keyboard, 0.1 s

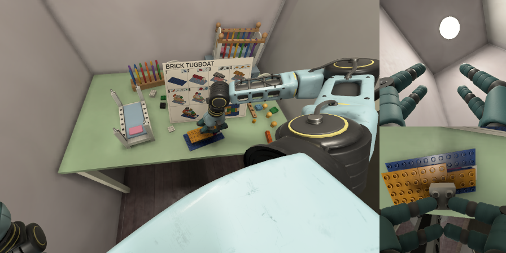R 98 565 343, 0 100 0, 97 0 24, 12, tips 19 -14 109, 19 14 109, -19 8 105, -19 -8 105. L -315 170 9, 14 -95 27, 81 27 52, 46, tips 19 31 131, 19 -32 131, -19 -31 131, -19 31 131. Base. Head -34 57. Camera 660, 0 84 54, 100 0 0

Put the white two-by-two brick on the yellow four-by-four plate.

R> a9 f4 s2 q1 x12 index 0 0 -1 middle 0 1 0
